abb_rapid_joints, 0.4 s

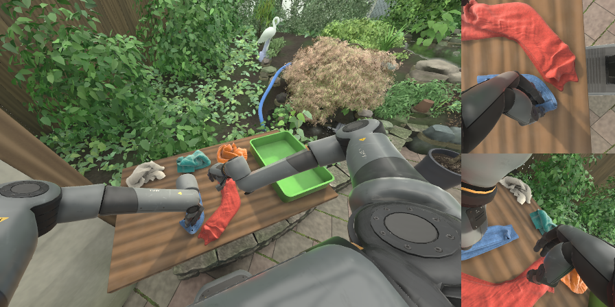R joints 60 61 -100 113 16 -39 82, 517 -100 123, -1 0 -100, 91 42 -1, 40, tips 17 19 124, 26 75 125, 6 75 125, -15 75 121. L joints 72 32 -107 99 74 -62 31, 401 69 50, -40 59 -70, -40 58 71, 3, tips 17 -39 122, 25 -59 124, 6 -59 123, -13 -55 121. Torso joints 773. Base. Camera 125 -26 747, 64 -23 -73, -33 -94 0
T_ROB_R: MoveAbsJ [60.4,61.4,-100.0,113.2,15.8,-38.7,82.1], vmax, fine, tool0;
T_ROB_R: g_MoveTo 40.0;
T_ROB_R: Set_thumb [16.7,18.6,123.7];
T_ROB_R: Set_index [26.1,75.1,124.7];
T_ROB_R: Set_middle [5.6,75.0,124.9];
T_ROB_R: Set_ring [-15.1,75.3,121.2];
T_ROB_L: MoveAbsJ [72.0,32.3,-107.3,98.6,73.8,-61.8,31.4], vmax, fine, tool0;
T_ROB_L: g_MoveTo 3.5;
T_ROB_L: Set_thumb [17.0,-39.1,122.3];
T_ROB_L: Set_index [24.6,-58.6,124.1];
T_ROB_L: Set_middle [5.6,-59.5,123.4];
T_ROB_L: Set_ring [-13.3,-55.4,121.3];
Set_torso [773.1];
Set_base [0.0,0.0,0.0];

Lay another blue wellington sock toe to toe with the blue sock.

T_ROB_R: g_MoveTo 40.3;
T_ROB_R: Set_thumb [16.8,19.2,123.8];
T_ROB_R: Set_index [26.4,75.1,124.7];
T_ROB_R: Set_middle [5.6,75.1,124.8];
T_ROB_R: Set_ring [-15.5,75.3,121.2];
T_ROB_L: MoveAbsJ [71.3,19.3,-104.8,79.8,86.1,-73.2,25.1], vmax, fine, tool0;
T_ROB_L: g_MoveTo 0.0;
T_ROB_L: Set_thumb [18.0,-48.0,119.3];
T_ROB_L: Set_index [23.6,-52.6,122.1];
T_ROB_L: Set_middle [5.6,-57.1,122.7];
T_ROB_L: Set_ring [-13.3,-54.5,121.3];
